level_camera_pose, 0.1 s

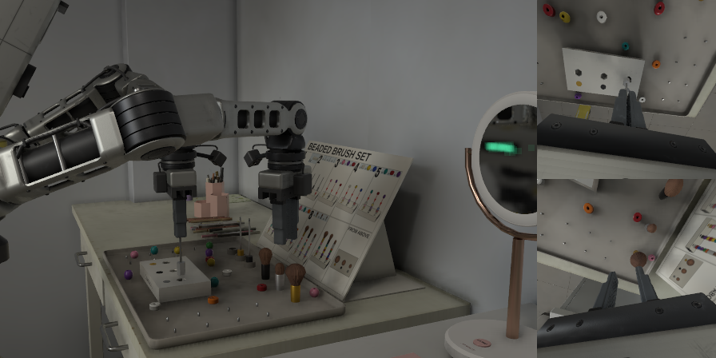R 30 260 996, 0 100 1, 52 -1 85, 31. L -169 266 1058, 1 100 0, 32 0 -95, 3. Base. Camera 1147, 0 16 99, 100 0 0
R507565499500600501552499585031 L458567514501600500532500405003 B500500500

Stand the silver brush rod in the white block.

L457567513501600500532499405000
